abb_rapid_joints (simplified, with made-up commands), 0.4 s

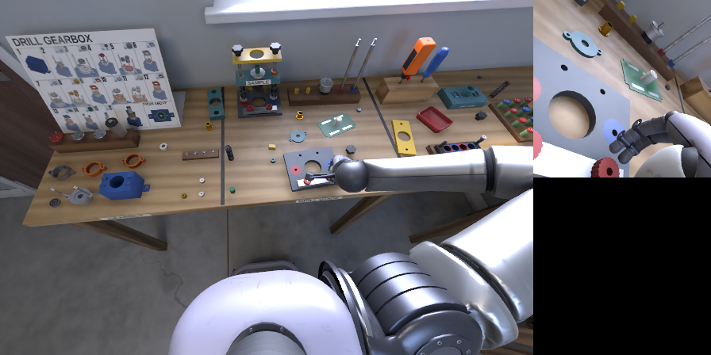R joints 133 66 14 138 32 62 -67, 390 -237 41, -1 0 -100, 91 -41 -1, 34, tips 12 16 104, 20 63 106, 6 63 105, -8 34 55. Torso joints 811. Base. Head -6 63. Camera 113 -9 613, 45 -4 -89, -10 -99 0
MoveAbsJ [132.8,65.6,14.4,137.7,32.1,62.1,-67.2], v10, fine, tool0;
g_MoveTo 34.4;
Set_thumb [12.0,15.7,104.3];
Set_index [20.3,62.7,105.5];
Set_middle [5.7,62.6,105.1];
Set_ring [-8.1,34.1,55.4];
Set_torso [810.5];
Set_base [0.0,0.0,0.0];
Set_head [-5.8,62.9];

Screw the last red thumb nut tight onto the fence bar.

MoveAbsJ [153.7,62.2,-12.1,131.2,25.0,17.5,-102.3], v300, fine, tool0;
g_MoveTo 34.5;
Set_thumb [12.1,15.6,104.3];
Set_index [20.4,62.7,105.5];
Set_middle [5.7,62.8,105.1];
Set_ring [-8.1,34.3,54.6];
Set_base [0.0,0.1,0.0];
Set_head [-5.7,62.8];
